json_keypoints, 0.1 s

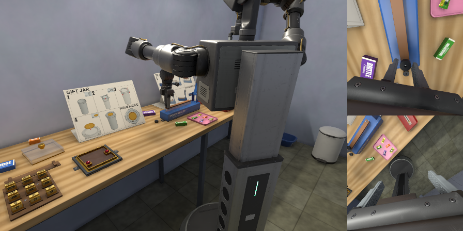R 352 -156 477, 0 0 -100, 0 -100 0, 110. L 511 238 106, 0 0 -100, -98 -17 0, 34. Base. Camera -726 507 563, 89 -23 -39, -24 -97 1
{"right": {"points": [352.2, -156.0, 596.9, 352.4, -90.8, 477.0, 352.5, -220.8, 476.9]}, "left": {"points": [511.2, 238.2, 225.7, 484.8, 233.7, 105.6, 538.1, 243.1, 105.7]}, "base": [0.0, 0.0, 0.000]}

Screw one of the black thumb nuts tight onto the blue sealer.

{"right": {"points": [352.5, -156.5, 596.4, 352.6, -91.2, 476.5, 352.7, -221.2, 476.2]}, "left": {"points": [510.6, 237.8, 225.5, 490.1, 220.5, 105.5, 531.3, 255.6, 105.6]}}
